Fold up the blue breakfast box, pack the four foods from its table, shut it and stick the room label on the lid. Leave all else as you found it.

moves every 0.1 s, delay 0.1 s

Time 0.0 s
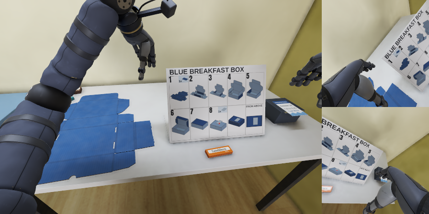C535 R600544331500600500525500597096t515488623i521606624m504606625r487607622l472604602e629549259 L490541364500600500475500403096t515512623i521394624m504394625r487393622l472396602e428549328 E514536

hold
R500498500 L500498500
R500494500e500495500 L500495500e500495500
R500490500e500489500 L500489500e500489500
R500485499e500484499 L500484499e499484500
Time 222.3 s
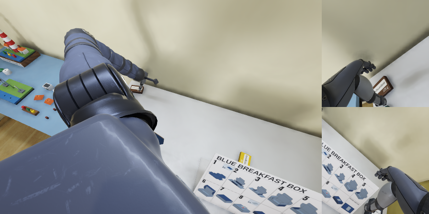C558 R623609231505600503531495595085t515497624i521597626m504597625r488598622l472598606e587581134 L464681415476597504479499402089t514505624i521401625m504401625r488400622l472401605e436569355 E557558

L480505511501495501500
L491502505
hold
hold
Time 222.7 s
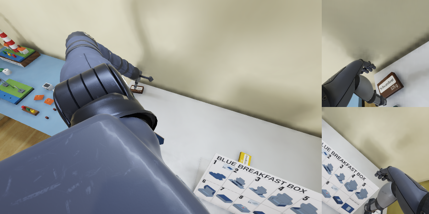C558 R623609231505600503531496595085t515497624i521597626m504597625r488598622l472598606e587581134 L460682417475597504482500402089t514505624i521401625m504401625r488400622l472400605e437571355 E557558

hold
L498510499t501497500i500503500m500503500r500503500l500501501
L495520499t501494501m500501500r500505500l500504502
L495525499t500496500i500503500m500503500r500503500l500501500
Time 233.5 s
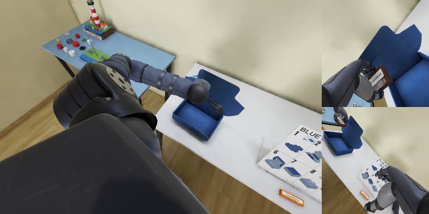C558 R623609231505600503531496595085t515497624i521597626m504597625r488598622l472598606e587581134 L549647357488596526436512424053t515487624i521419625m503419625r489419621l472424609e464594353 E557558

L501556503494500505500e508516490
L502553503495500504500e509516489
L503549504497501502500e510516489
L503545504499501501500e510516489
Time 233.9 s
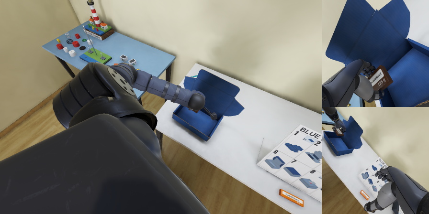C558 R623609231505600503531496595085t515497624i521597626m504597625r488598622l472598606e587581134 L550674358480597517435500424053t516487624i521419625m503419625r489419621l472424609e468601348 E557558

L503542504e511515488
L503539503
L503534503
L502526502
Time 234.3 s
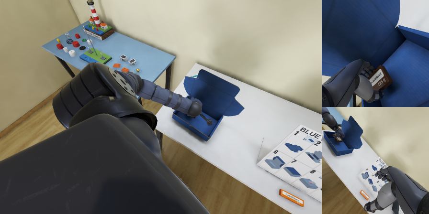C558 R623609231505600503531495595085t515497624i521597626m504597625r488598622l472598606e587581134 L551690360480596517435500424053t516487624i521419625m503419625r489419621l472424609e473608343 E557558

L501518500
L500511500
L499506500t500485498i500509499m501505499r499501500
L500503500t500495500i500503500m500502500r500501500
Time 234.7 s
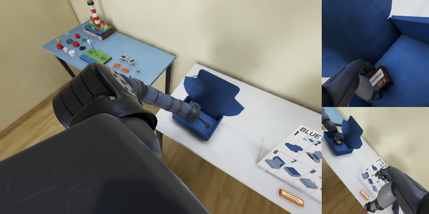C558 R623609231505600503531496595085t515497624i521597626m504597625r488598622l472598606e587581134 L551698360480596517435500424053t516487624i521419625m503419625r489419621l472424609e475610340 E557558

Lt500501500i500499500m500499500r500499500l500499500
Lt500502500i500498500m500498500r501498500l500497500
Lt500503500i500497500m500496500r500496500l500496500
Li500496500m500496500r500496500l500496500
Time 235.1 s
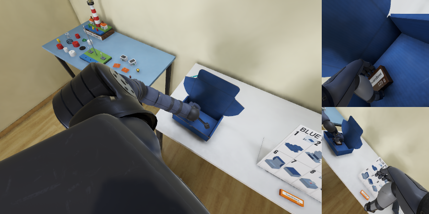C558 R623609231505600503531496595085t515497624i521597626m504597625r488598622l472598606e587581134 L551699360480597517435500424057t516490625i521417626m503418625r489418621l472422609e475610340 E557558

Lt500502500i500498500m500498500
Ll500493500
Lt500505500i500496500m500496500r499496500l501492500
Li500495500m501495500r499495500l501493499
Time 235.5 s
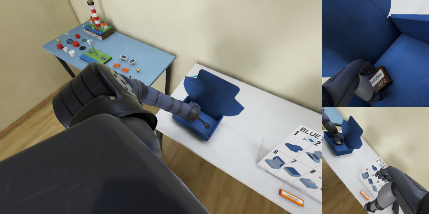C558 R623609231505600503531496595085t515497624i521597626m504597625r488598622l472598606e587581134 L551698360480597517435501424062t515492625i521415626m503415625r488414621l472414609e475610340 E557558

hold
Ll500498499
L499499500l499496499
L499495500
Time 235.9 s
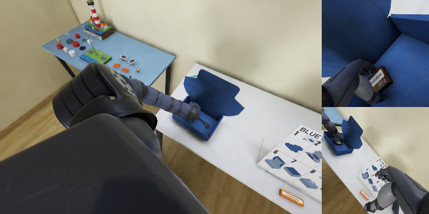C558 R623609231505600503531496595085t515497624i521597626m504597625r488598622l472598606e587581134 L551698360480597517435501424071t515496625i521410626m504410625r488410621l473411609e475610340 E557558

L500490499
L499478499
L498466498e490486514
L497455496e488481517
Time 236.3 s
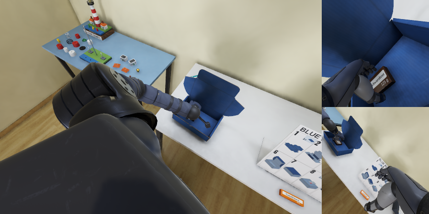C558 R623609231505600503531496595085t515497624i521597626m504597625r488598622l472598606e587581134 L551691360481597517435501424071t515496625i521410626m504410625r488410621l473408608e472607344 E557558

L496447495t500501500i500499500m500499500r500499500l500499500
L496444495501500499500
L496444495503500497500i500499500m500499500r500498500l500499499
L498444496505499496500i500499500
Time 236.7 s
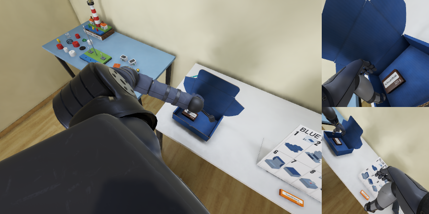C558 R623609231505600503531496595085t515497624i521597626m504597625r488598622l472598606e587581134 L549665357483597520435504424073t515497625i521409626m504409625r488409621l473408608e465598350 E557558

L499444497506499496500t500502500i500498500m500498500l500498499e494483512
L499444497506500496500l500500501e496482512
L499444497506500495500m500498500r500498500e496484510
L499444497506499495500i500499500l500499500e498485509
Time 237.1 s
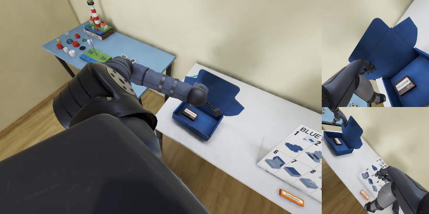C558 R623609231505600503531496595085t515497624i521597626m504597625r488598622l472598606e587581134 L549643356489596527436515424076t515499625i521407626m504407625r488408621l473406607e463591355 E557558

L498444497506499495500t500501500i500499500m500499500
L499445498506500495500i500499500
L499450498506500496500t500501500i500499500m500499500r500499500
L499463498504500497500
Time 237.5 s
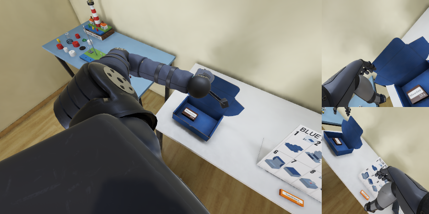C558 R623609231505600503531496595085t515497624i521597626m504597625r488598622l472598606e587581134 L549618355497593536438527426078t515500625i521406626m504406625r487406621l473406607e463585358 E557558

L500478499503500498500
L500490500
L500497500
hold
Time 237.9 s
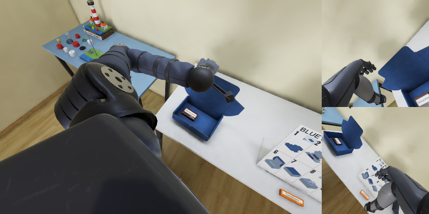C558 R623609231505600503531496595085t515497624i521597626m504597625r488598622l472598606e587581134 L548609355500592540439531427079t515500625i521406626m504406625r487405621l473406607e464584359 E557558

hold
B502500499
B509500495
B519500490
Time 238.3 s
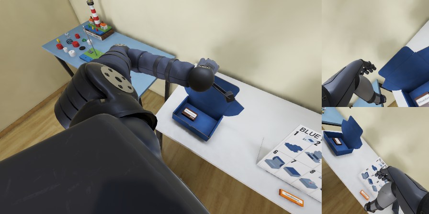C558 R623609231505600503531495595085t515497624i521597626m504597625r488598622l472598606e588581134 L549609355500592540439531427079t515500625i521406626m504406625r487405621l473406607e466584359 E557558

B529500485
B538499480
L505502502 B547499475
B554499472
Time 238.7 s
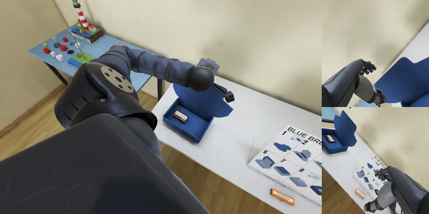C558 R623609231505600503531495595085t515497624i521597626m504597625r488598622l472598606e588581134 L549609355500592540439531427079t515500625i521406626m504406625r487405621l473406607e465585359 E557558

B559498470
R501500499 B562498467
B565498467
B567498466
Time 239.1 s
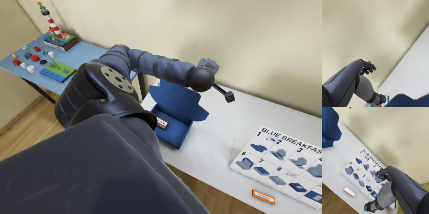C558 R623609231505600503531495595085t515497624i521597626m504597625r488598622l472598606e587581134 L549609355500592540439531427079t515500625i521406626m504406625r487405621l473406607e465585359 E557558

B566498466
B564498467
B560498469
B555498472
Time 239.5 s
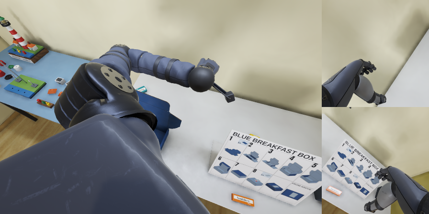C558 R623609231505600503531496595085t515497624i521597626m504597625r488598622l472598606e586581133 L549610355499592539439531427079t515500625i521406626m504406625r487405621l473406607e464585358 E557558

B549498475
R498499499 B541499480
B532499485
R497499500 B523499489
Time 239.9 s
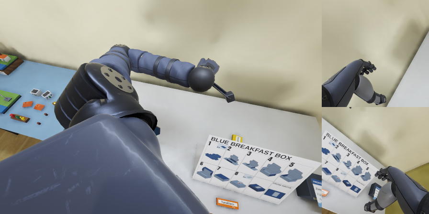C558 R622610231504600503531496595085t515497624i521597626m504597625r488598622l472598606e586581133 L548610355499592539439531427079t515500625i521406626m504406625r487405621l473406607e464585358 E557558

B514499494
L496498498
hold
L497499499
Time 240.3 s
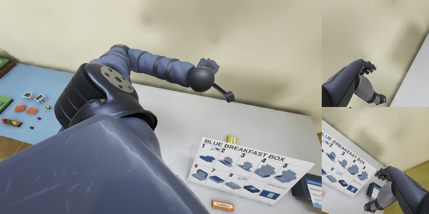C558 R623609231505600503531496595085t515497624i521597626m504597625r488598622l472598606e587581134 L549609355499592540439531427079t515500625i521406626m504406625r487405621l473406607e465584359 E557558

hold
hold
hold
hold
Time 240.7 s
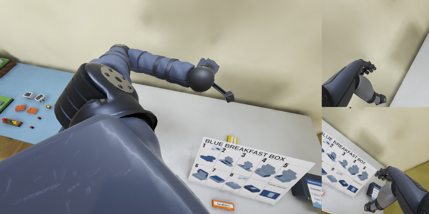C558 R623609231505600503531496595085t515497624i521597626m504597625r488598622l472598606e587581134 L548609355499592540439531427079t515500625i521406626m504406625r487405621l473406607e464584359 E557558

hold
hold
hold
L494505502499497500500
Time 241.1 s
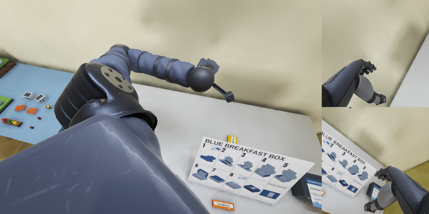C558 R623609231505600503531495595085t515497624i521597626m504597625r488598622l472598606e587581134 L549609355499592540439531427079t515500625i521406626m504406625r487405621l473406607e465584359 E557558

L485511504498494501500
L472519508498490501500
L461527511497485501500
L455531512496483501500
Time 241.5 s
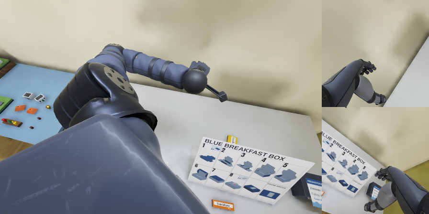C558 R623609231505600503531496595085t515497624i521597626m504597625r488598622l472598606e587581134 L537618358492593536451528417079t515500625i521406626m504406625r487405621l473406607e456583358 E557558

L454533513495482501500
L454533513495481501500
L454533513495481502500
L454533513495482502500
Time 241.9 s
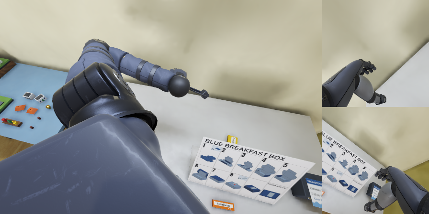C558 R623609231505600503531495595085t515497624i521597626m504597625r488598622l472598606e587581134 L516633364482595525476520405079t515500625i521406626m504406625r487405621l473406607e444576356 E557558

L453533513495482502500
L453533514496482502500
L453533514496482502500
L453533513495481502500
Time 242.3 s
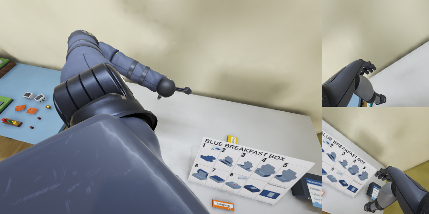C558 R623609231505600503531495595085t515497624i521597626m504597625r488598622l472598606e587581134 L492650370474596510506512401079t515500625i521406626m504406625r487405621l473406607e437568355 E557558

L453533513495481501500
L453533514495482501500
L452533514496482502500
L452533513496482502500
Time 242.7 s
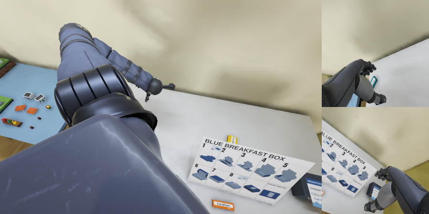C558 R623609231505600503531495595085t515497624i521597626m504597625r488598622l472598606e587581134 L473663375471596497531506405079t515500625i521406626m504406625r487405621l473406607e434564355 E557558

L453533513495482502500
L452531515496483501500
L451529516496484501500
L450523519497488501500
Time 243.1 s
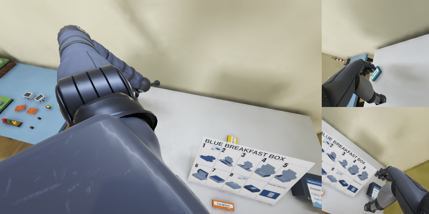C558 R623609231505600503531495595085t515497624i521597626m504597625r488598622l472598606e587581134 L451677382472595483555501416079t515500625i521406626m504406625r487405621l473406607e433566354 E557558

L449516522498492501500
L449508525
L453504525500499500500
L466501519
